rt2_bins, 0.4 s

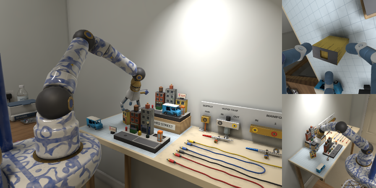R 586 145 908, 19 44 -88, -75 -51 -41, 67, tips 0 -42 146, 36 21 146, -36 21 146. Base. Camera -205 -575 1206, 77 61 -19, 62 -78 1

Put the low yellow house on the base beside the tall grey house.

0 131 133 117 128 128 128 134 128 128 128 128 128 128 128 128 128 128 128 128
